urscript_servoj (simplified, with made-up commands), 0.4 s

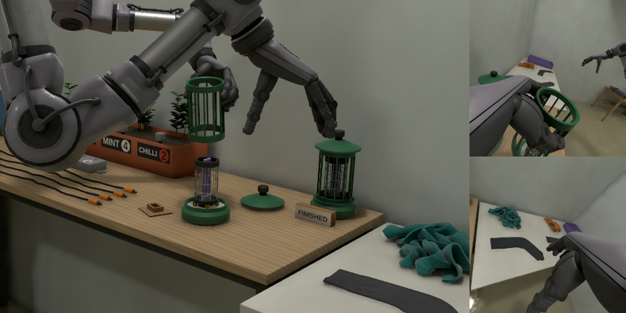R joints 8 22 126 -161 95 -167, 452 -217 1140, 0 0 -100, 100 0 0, 96, tips 15 -12 123, 26 105 124, 5 106 125, -16 106 122, -40 102 103. L joints -2 55 88 120 -77 -22, 377 362 1088, -38 -73 -56, -87 49 -4, 77, tips 16 -1 124, 25 -95 125, 5 -90 126, -15 -93 122, -36 -84 111. Torso joints 650. Base. Camera 239 -1232 1362, 13 96 -25, 99 -12 4
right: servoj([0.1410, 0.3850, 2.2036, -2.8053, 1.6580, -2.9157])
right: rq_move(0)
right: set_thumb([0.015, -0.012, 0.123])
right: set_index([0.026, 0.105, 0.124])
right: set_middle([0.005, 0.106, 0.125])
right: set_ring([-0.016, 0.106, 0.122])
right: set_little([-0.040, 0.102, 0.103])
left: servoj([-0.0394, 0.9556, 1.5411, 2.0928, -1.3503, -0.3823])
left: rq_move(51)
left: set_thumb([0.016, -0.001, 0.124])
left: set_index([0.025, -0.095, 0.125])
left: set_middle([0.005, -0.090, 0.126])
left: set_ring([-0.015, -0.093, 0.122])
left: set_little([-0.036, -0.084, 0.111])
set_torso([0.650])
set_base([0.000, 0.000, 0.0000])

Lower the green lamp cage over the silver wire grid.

right: servoj([0.1411, 0.3829, 2.2033, -2.8065, 1.6578, -2.9165])
left: servoj([-0.0425, 0.8422, 1.5240, 2.0730, -1.3283, -0.2677])
left: rq_move(91)
left: set_thumb([0.018, -0.031, 0.122])
left: set_index([0.024, -0.079, 0.126])
left: set_middle([0.005, -0.079, 0.124])
left: set_ring([-0.015, -0.088, 0.122])
left: set_little([-0.037, -0.087, 0.109])
set_base([0.000, 0.000, -0.0004])
